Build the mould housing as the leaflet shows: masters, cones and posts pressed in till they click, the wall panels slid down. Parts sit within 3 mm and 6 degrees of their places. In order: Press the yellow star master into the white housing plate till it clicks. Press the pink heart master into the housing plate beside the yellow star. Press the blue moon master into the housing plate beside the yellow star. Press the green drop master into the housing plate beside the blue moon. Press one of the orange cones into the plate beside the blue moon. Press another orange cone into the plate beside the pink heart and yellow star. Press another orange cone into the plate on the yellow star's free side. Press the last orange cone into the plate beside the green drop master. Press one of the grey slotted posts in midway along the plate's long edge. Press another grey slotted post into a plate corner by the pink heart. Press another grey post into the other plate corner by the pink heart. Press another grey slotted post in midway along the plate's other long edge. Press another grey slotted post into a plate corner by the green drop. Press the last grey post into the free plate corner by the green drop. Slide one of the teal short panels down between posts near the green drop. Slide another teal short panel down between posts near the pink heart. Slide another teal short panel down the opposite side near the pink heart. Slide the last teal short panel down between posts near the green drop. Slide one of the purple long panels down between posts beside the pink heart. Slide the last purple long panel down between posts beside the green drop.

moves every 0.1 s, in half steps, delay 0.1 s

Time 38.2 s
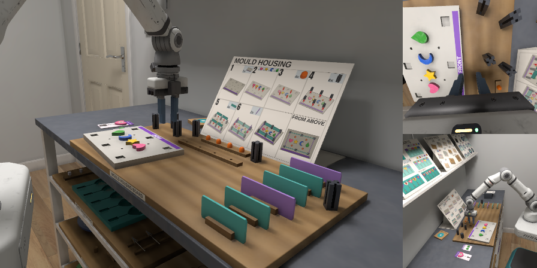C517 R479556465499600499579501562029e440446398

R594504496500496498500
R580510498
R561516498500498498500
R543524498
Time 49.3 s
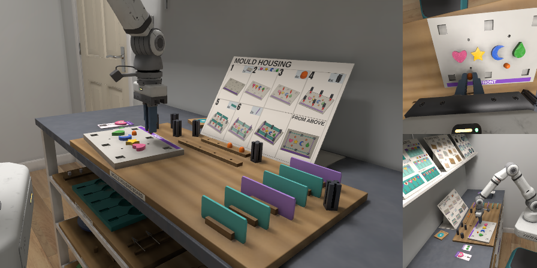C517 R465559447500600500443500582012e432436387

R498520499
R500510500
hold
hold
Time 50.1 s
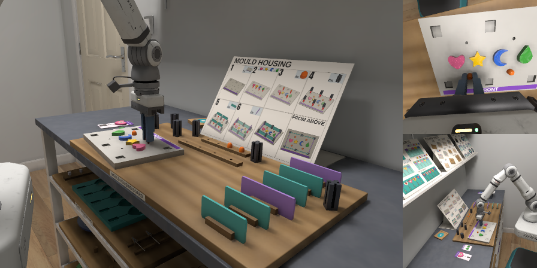C517 R464565447500600500443500582012e433438390

R500512500
R500518500
R500520500
R500522502
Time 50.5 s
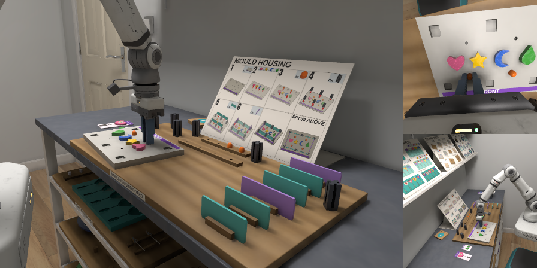C517 R464566447500600500443500582012e434438391

R500524502
hold
R500514500
R500506500
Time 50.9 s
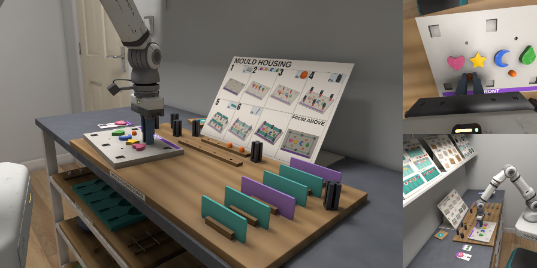C517 R464566447500600500443500582012e434439391

R500504500
hold
hold
R500500500
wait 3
R500500500500500500510
hold
hold
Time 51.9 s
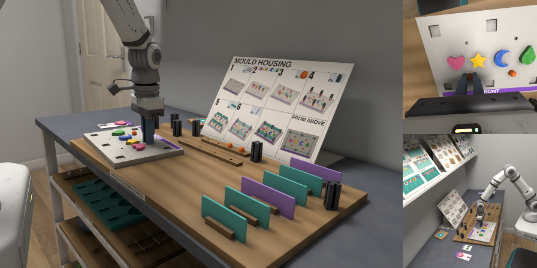C517 R464566447500600500443500582012e434438391

hold
hold
hold
R500494500
R500480500
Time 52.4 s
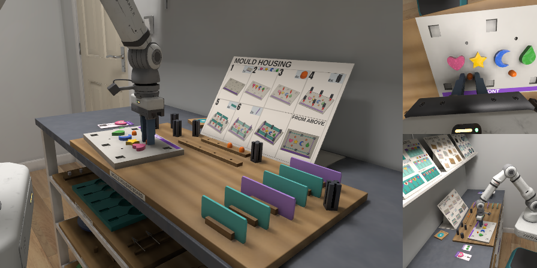C517 R464566447500600500443500582022e434438391

R510466500500500500507
R534456496
R564458493500498500500
R592472488500496500500
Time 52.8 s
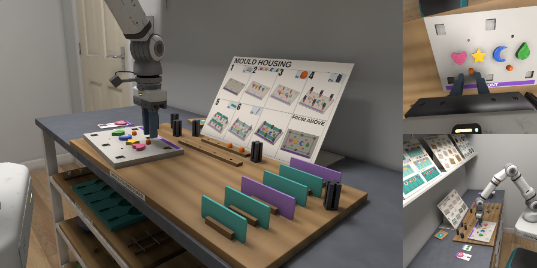C517 R467560446500600500443500582029e434436387

R610488486498494500500
R618496484498494500500
R618500484500494500500
R616500485500494500500
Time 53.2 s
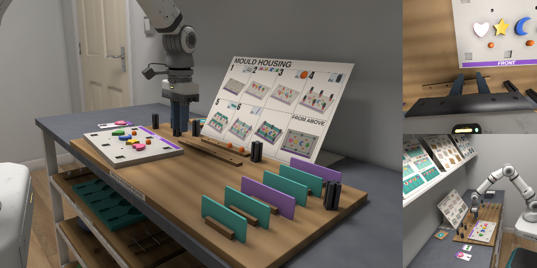C517 R490556444499600499440500580029e443439386

R612500488500494498500
R602502488500494498500
R590504489
R576508490500498498500
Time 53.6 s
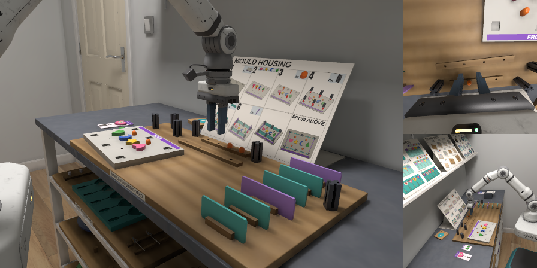C517 R513556441499600499437500577029e456447387

R562514493500498498500
R542522496
R526526496500498500500
R510522498
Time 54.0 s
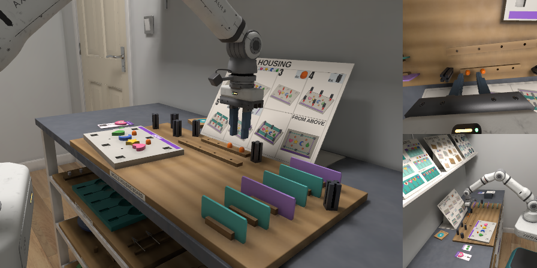C517 R527559439499600499435500576029e464454387

R502516500
hold
hold
hold
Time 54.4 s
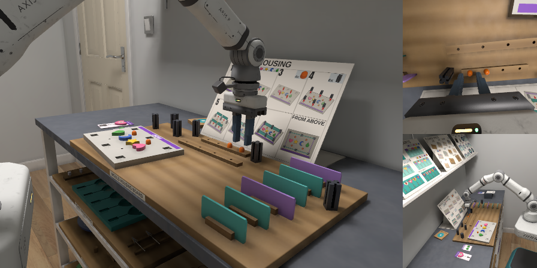C517 R528563439499600499435500576029e466456388

R500510500502500500496
R500522500
R502526500500500500500
R500520500
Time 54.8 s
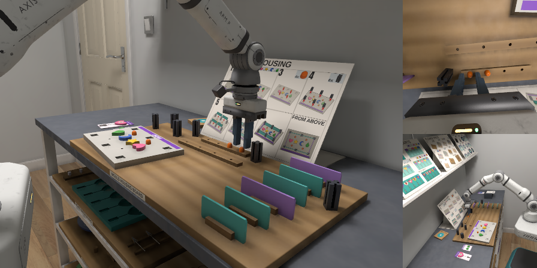C517 R528566439499600500435499576025e467457388

R500510500
R500504500500500500475
hold
hold
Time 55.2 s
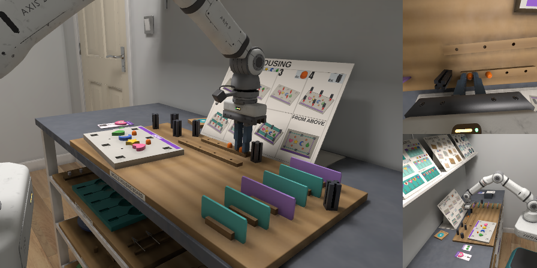C517 R529568439499600500435500576014e468458389

hold
R500496500
R498482500
R494464499
R473446498500502500500
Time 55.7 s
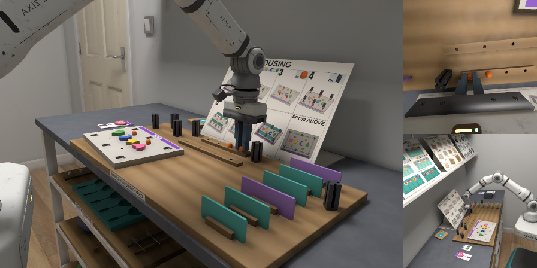C517 R529567439499600500435500576012e467458389

R448438498
R417450497500504500500
R392472495500504500500
R377490494500504500500
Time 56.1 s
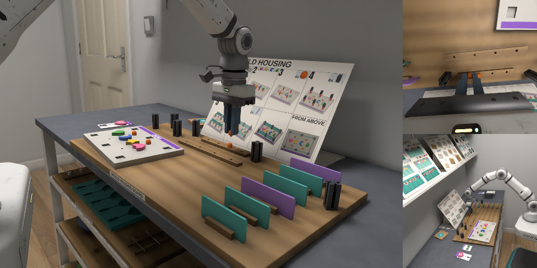C517 R518555439499600500436500577012e458448385

R375496495500504500500
R375500495500506502500
R375500495
R375500495499504502500
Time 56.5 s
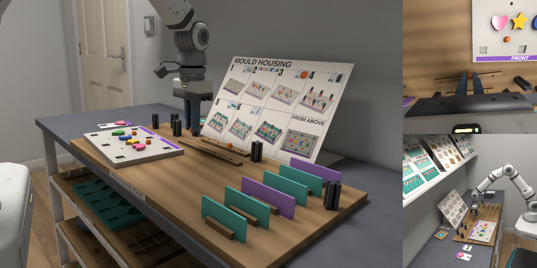C517 R492554438500600500439500579012e443437382

R378500496500506502500
R386502496
R398506495500504502500
R413514498
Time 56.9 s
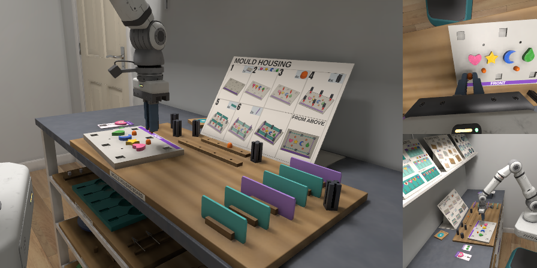C517 R466554437500600500442500581012e430431378

R430522498
R451530499500502500500
R471532499
R487528499
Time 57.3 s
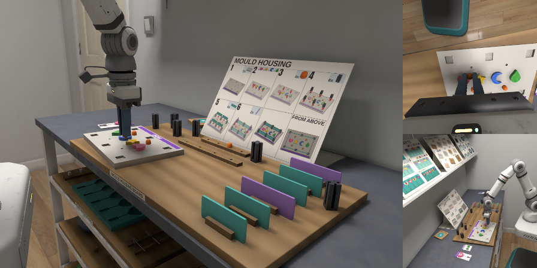C517 R450558436500600500443500582012e424430379

R496520501
R500510500
hold
hold
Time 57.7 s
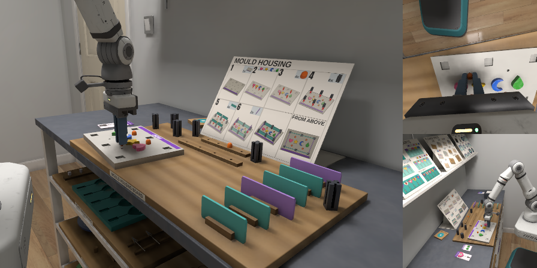C517 R448563436500600500444500583012e425431382

hold
R500506500
R500510500
R500512500
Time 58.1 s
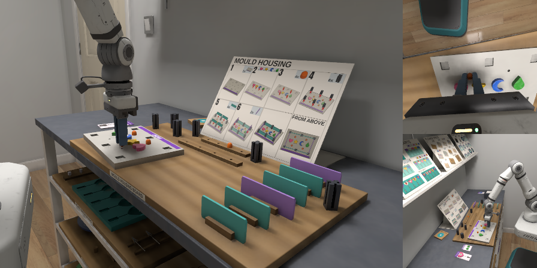C517 R449564436500600500444500583012e425431382

R500510500
R500512500
R500516500
R500518500
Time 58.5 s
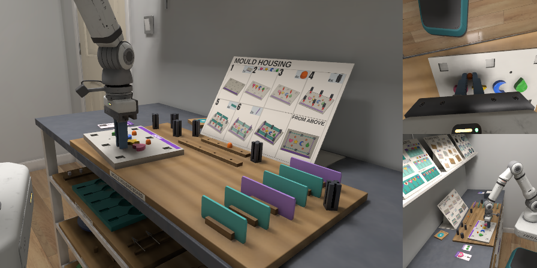C517 R449566436500600500444500583012e426432384

R500522502
R500524502
hold
R500516500
R500506500
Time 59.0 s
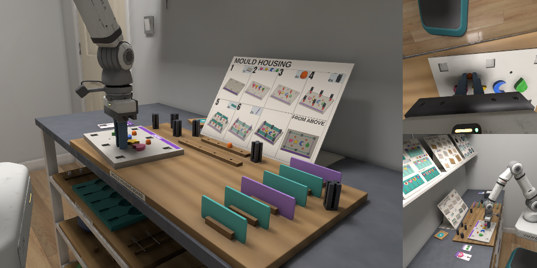C517 R449566436500600500444500583012e426432384

R500504500
hold
hold
R500500500
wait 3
R500500500500500500510
hold
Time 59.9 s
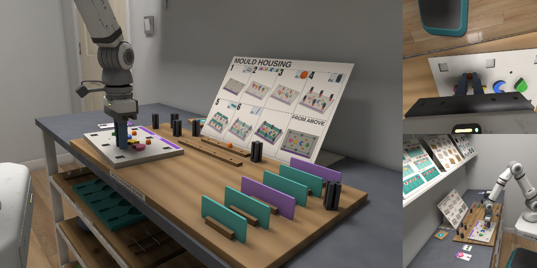C517 R449566436500600500444500583012e426432384

hold
hold
R500494500
R500478500
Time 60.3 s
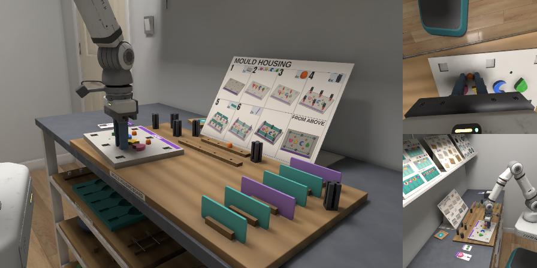C517 R449566436500600500444500583022e426432384

R513462503500500500507
R545454506500498500500
R577460513
R605476518498496500500
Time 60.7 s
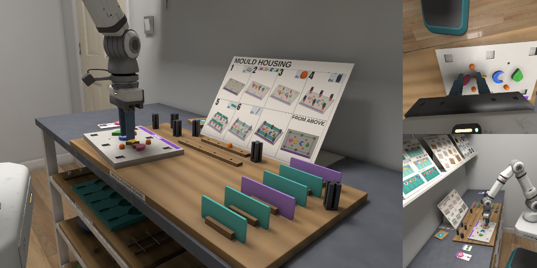C517 R455558437500600500443500582029e426430380

R620490519498494500500
R628498519500494500500
R628500519500494500500
R626500519500494498500
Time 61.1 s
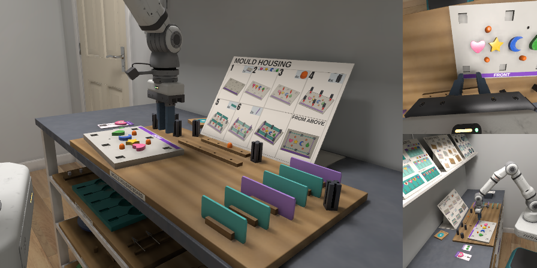C517 R481556441499600500440499580029e437435383

R624500520500494498500
R615500518
R605504516500496498500
R590508516500496498500
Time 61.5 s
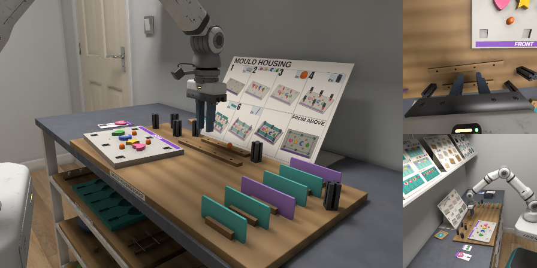C517 R506556445499600499437500578029e451444388

R573514513
R551524508501498498500
R532528505
R515522503
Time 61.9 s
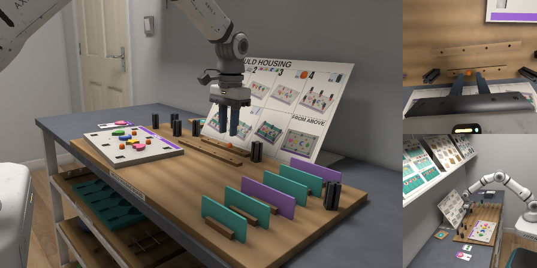C517 R520560447499600499435500576029e461454391

R502516501500500500500
R498508500
hold
hold
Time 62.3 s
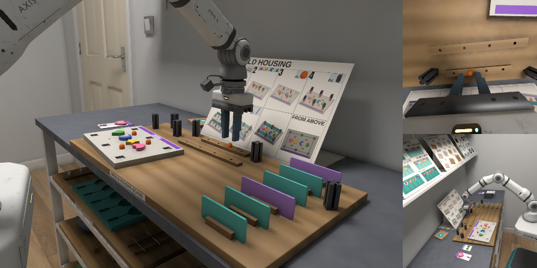C517 R521563447499600499435500576029e463456392

R500510500500500500496
R500522500
R498524500
R498520500
R500512500
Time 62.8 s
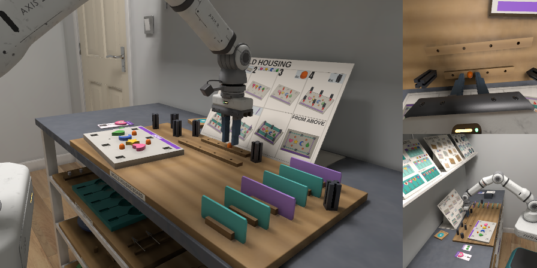C517 R521566448499600499435500576025e463458393

R500506498500500500475
R500500498
hold
hold
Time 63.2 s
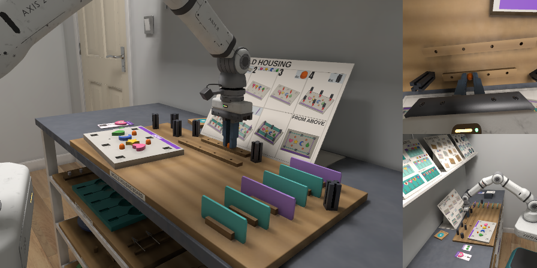C517 R521568447499600499435500576013e464459394

R500496500
R498482500
R496466501
R478448501
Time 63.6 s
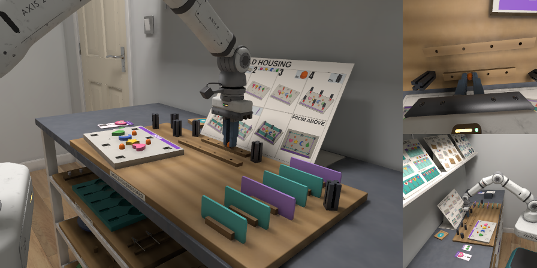C517 R521567447499600499435500576012e463458393

R456440504500502500500
R424450508500504500500
R398470510
R385488511500504500500
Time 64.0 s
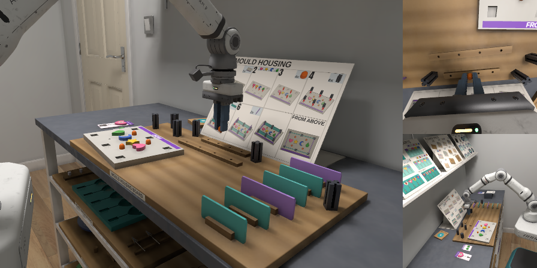C517 R512556448500600500436500577012e455449390

R383496511
R382500512500504502500
R382500512500506502500
R382500512
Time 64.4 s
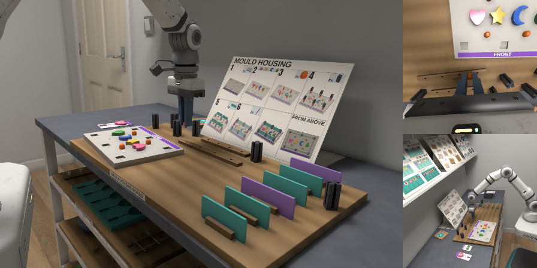C517 R487554451500600500438500579012e442441389

R382500514500504502500
R384500513499504502500
R388500512500504502500
R396502510500504502500
